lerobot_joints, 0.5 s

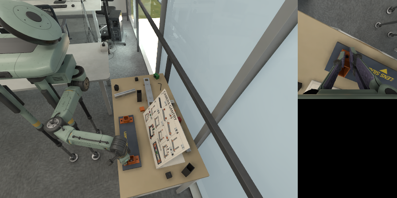R joints 103 92 -85 83 91 -95 -50, 509 -511 42, 1 0 -100, -51 86 -1, 12. Torso joints 621. Base. Camera 587 -794 939, 12 64 -76, 99 -14 4
{"j1.pos": 102.7, "j2.pos": 91.7, "j3.pos": -84.7, "j4.pos": 83.2, "j5.pos": 91.0, "j6.pos": -95.0, "j7.pos": -50.0, "grip.pos": 10, "t1.pos": 620.7, "forward.pos": 0.0, "left.pos": 0.0, "turn_left.pos": 0.0}

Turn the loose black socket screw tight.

{"j1.pos": 102.1, "j2.pos": 91.7, "j3.pos": -84.8, "j4.pos": 82.2, "j5.pos": 91.1, "j6.pos": -95.1, "j7.pos": -74.4, "grip.pos": 10, "t1.pos": 620.3, "forward.pos": 0.1, "left.pos": -0.1, "turn_left.pos": 0.0}
